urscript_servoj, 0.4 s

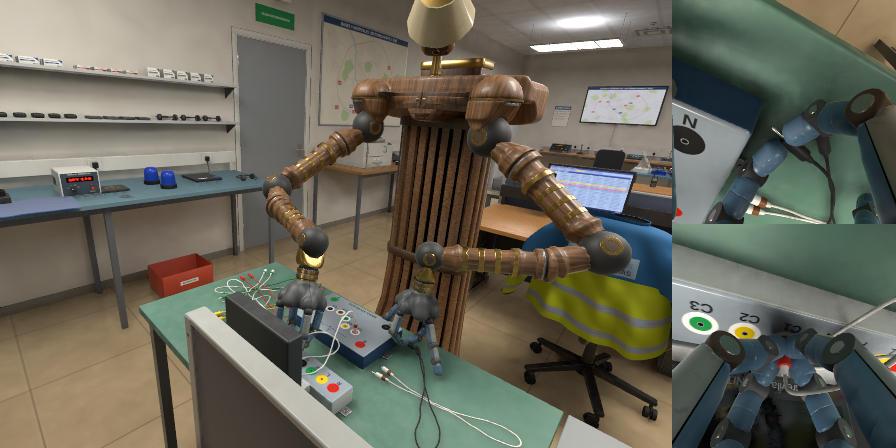R joints 22 60 -96 90 42 -71 10, 718 72 68, 35 14 -92, 37 89 28, 6, tips 0 -10 178, 11 1 179, 1 16 180, -15 -2 179. L joints 81 59 -131 131 34 -78 47, 413 234 13, 15 -5 -99, -94 31 -16, 5, tips 0 13 161, 127 0 172, -1 -12 161, -130 0 171. Torso joints 398. Base. Camera 1219 665 661, -70 -65 -30, -69 72 5
servoj([0.3840, 1.0434, -1.6741, 1.5785, 0.7294, -1.2357, 0.1753]) # right
rq_move(247) # right
set_thumb([0.000, -0.010, 0.178]) # right
set_index([0.011, 0.001, 0.179]) # right
set_middle([0.001, 0.016, 0.180]) # right
set_ring([-0.015, -0.002, 0.179]) # right
servoj([1.4132, 1.0381, -2.2927, 2.2862, 0.5908, -1.3661, 0.8193]) # left
rq_move(248) # left
set_thumb([0.000, 0.013, 0.161]) # left
set_index([0.127, 0.000, 0.172]) # left
set_middle([-0.001, -0.012, 0.161]) # left
set_ring([-0.130, 0.000, 0.171]) # left
set_torso([0.398])
set_base([0.000, 0.000, 0.0000])

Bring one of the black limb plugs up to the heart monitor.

servoj([0.3799, 1.0428, -1.6725, 1.5737, 0.7314, -1.2372, 0.1743]) # right
rq_move(239) # right
set_thumb([0.000, -0.014, 0.178]) # right
set_index([0.015, 0.000, 0.179]) # right
set_middle([0.001, 0.019, 0.179]) # right
set_ring([-0.019, -0.001, 0.178]) # right
servoj([1.3800, 1.0616, -2.0554, 2.3420, 0.8748, -1.5265, 0.8659]) # left
rq_move(255) # left
set_thumb([0.000, 0.004, 0.154]) # left
set_index([0.128, 0.000, 0.171]) # left
set_middle([0.002, 0.000, 0.153]) # left
set_ring([-0.128, 0.000, 0.172]) # left
set_base([0.000, 0.000, 0.0003])
